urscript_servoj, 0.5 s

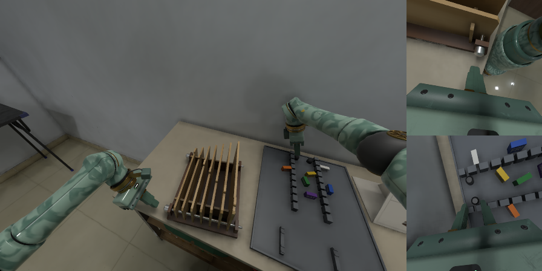R joints 89 31 -96 42 -143 110 -88, 606 -426 843, -16 -37 -91, -92 40 0, 29. L joints 27 42 -29 119 111 -113 -20, 378 169 822, -12 -48 -87, -97 23 0, 0. Torso joints 279. Base. Head 0 42. Camera 174 0 1321, 74 0 -67, 0 -100 0
servoj([1.5584, 0.5343, -1.6676, 0.7313, -2.4901, 1.9122, -1.5304]) # right
rq_move(187) # right
servoj([0.4750, 0.7305, -0.4981, 2.0730, 1.9295, -1.9717, -0.3481]) # left
rq_move(255) # left
set_torso([0.279])
set_base([0.000, 0.000, 0.0000])
set_head([0.0010, 0.7336])

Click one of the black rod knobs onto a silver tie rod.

servoj([1.5268, 0.5487, -1.6579, 0.7358, -2.4847, 1.8738, -1.5118]) # right
set_head([0.0017, 0.7357])
